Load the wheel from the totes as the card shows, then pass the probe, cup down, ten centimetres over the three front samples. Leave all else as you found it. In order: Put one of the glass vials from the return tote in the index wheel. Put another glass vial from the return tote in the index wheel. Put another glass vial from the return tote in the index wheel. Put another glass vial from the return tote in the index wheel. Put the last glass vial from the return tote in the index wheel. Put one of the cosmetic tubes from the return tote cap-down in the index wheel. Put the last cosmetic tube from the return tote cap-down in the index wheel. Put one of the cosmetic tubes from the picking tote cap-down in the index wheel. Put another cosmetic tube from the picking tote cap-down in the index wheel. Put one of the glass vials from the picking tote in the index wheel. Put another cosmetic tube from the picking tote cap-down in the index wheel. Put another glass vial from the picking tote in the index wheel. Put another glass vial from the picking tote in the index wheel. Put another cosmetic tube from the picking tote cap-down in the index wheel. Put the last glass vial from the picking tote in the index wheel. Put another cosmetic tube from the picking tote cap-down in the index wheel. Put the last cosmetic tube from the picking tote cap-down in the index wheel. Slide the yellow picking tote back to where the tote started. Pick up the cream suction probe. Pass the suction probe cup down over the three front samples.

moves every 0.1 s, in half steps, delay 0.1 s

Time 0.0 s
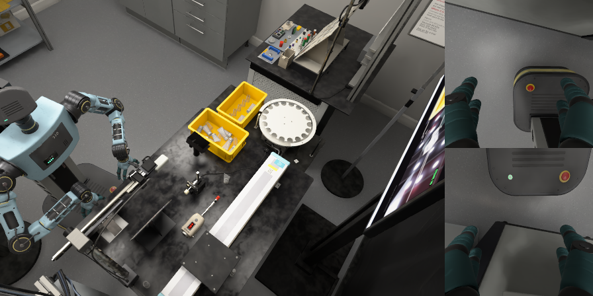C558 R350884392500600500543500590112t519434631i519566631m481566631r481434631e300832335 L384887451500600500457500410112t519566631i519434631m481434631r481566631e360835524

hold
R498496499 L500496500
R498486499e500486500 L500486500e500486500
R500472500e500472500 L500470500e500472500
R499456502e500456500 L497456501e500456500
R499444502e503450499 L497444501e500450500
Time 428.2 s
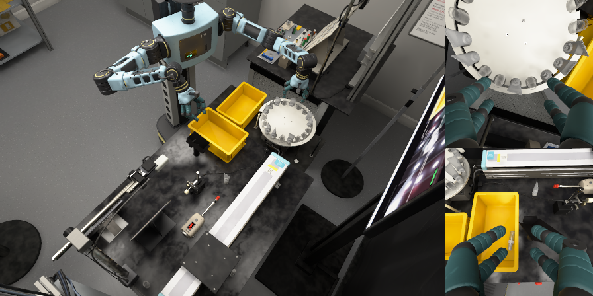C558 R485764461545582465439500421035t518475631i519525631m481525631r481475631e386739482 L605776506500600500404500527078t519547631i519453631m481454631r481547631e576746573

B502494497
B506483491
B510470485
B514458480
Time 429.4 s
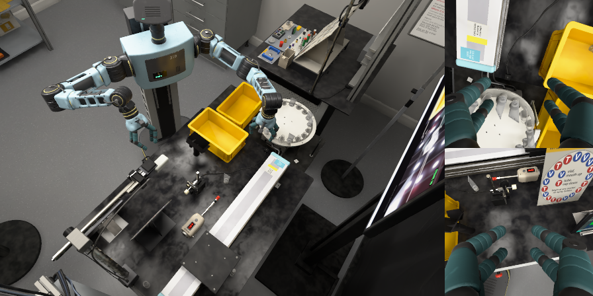C558 R431764419539582458426500432035t518475631i519525631m481525631r481475631e338739457 L557776444500600500409500542078t519547631i519453631m481454631r481547631e540746515

B510471485
B506483492
B503492496
B506491495
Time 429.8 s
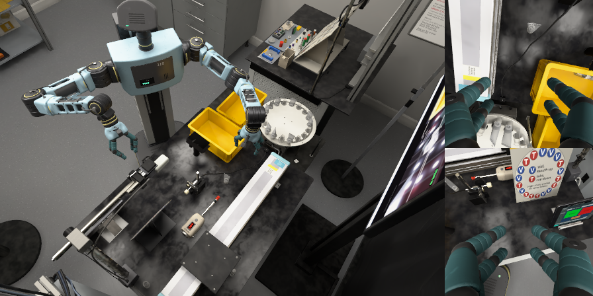C558 R415764409537582456423500436035t518475631i519525631m481525631r481475631e324739451 L542775428500600500411500546078t519547631i519453631m481454631r481547631e529746500

B514483489
B523471483
B530462477
B535454473
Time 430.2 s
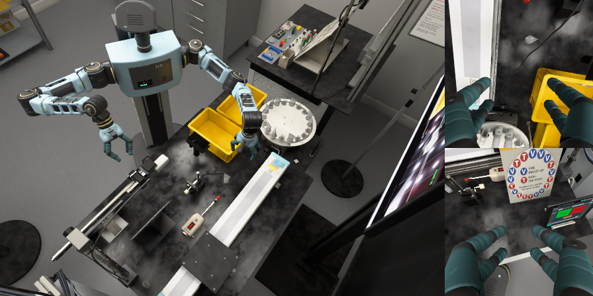C558 R407763400535582454421499439035t518475631i519525631m481525631r481475631e314739443 L534776415499600500413500550078t519547631i519453631m481454631r481547631e520746482

B538450471
B539447470
B539447469
B538450470
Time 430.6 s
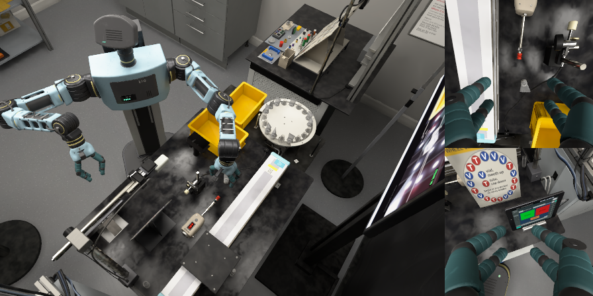C558 R385764381531582452417500445035t518475631i519525631m481525631r481475631e298739433 L513776386500600500417500556078t519547631i519453631m481454631r481547631e507746459

B534455473
B529462477
B523470482
B515480488
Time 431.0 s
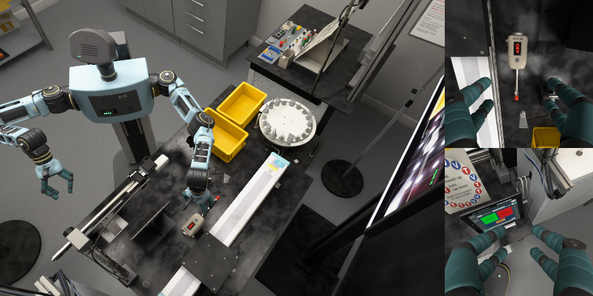C558 R360764363528582450413500451035t518475631i519525631m481525631r481475631e278739422 L488776358500600500422500562078t519547631i519453631m481454631r481547631e489746431

B507491495
hold
hold
hold
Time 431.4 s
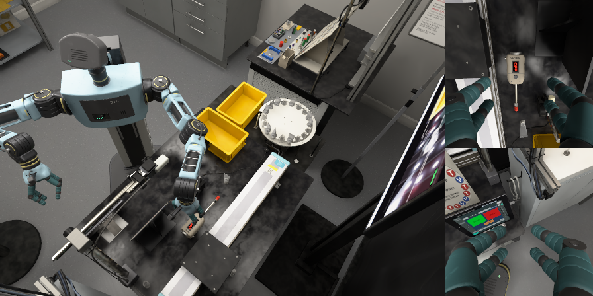C558 R354764359527582449412500453035t518475631i519525631m481525631r481475631e273739419 L481775351500600500423500564078t519547631i519453631m481454631r481547631e484746424

hold
hold
hold
hold
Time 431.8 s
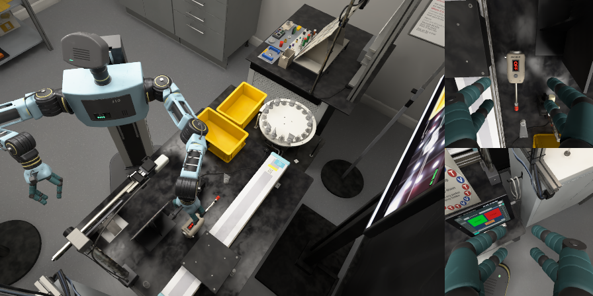C558 R354764359527582449412500453035t518475631i519525631m481525631r481475631e273739419 L482776351500600500423500564078t519547631i519453631m481454631r481547631e484746424

hold
hold
hold
L519486494498500499500
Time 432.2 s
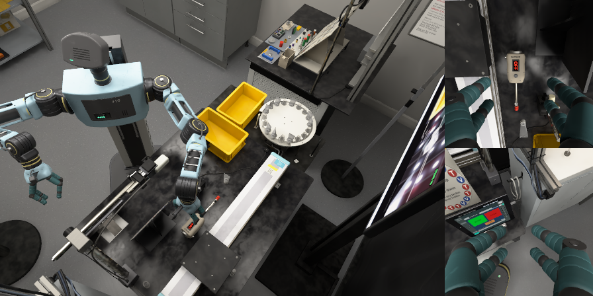C558 R354764359527582449412500453035t518475631i519525631m481525631r481475631e273739419 L482776351500600500423500564078t519547631i519453631m481454631r481547631e484746424

L537472485497500496500
L551464479
L553470480496500496500
L544490484495500493500
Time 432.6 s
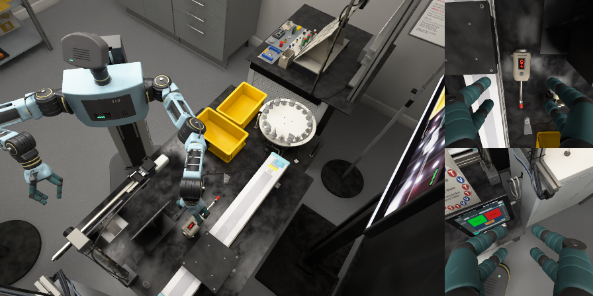C558 R354764359526582449412500453035t518475631i519525631m481525631r481475631e273739419 L488772348500600499423501564078t519547631i519453631m481454631r481547631e478738421

L532512489495500493500
L512546499495500493500
L494576508495500493500
L472608520
